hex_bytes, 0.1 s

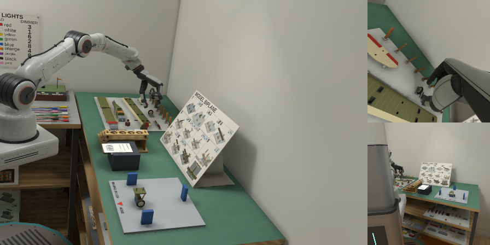R -66 728 1965, 12 94 -32, 94 0 34, 23, tips 21 36 176, 22 98 178, 8 62 105, -14 57 94, -31 56 84. Base. Camera 793, 6 38 92, 99 -16 0

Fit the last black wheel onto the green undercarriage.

807801823800800800D5F800800800800800800800800800800800800800800800800800800
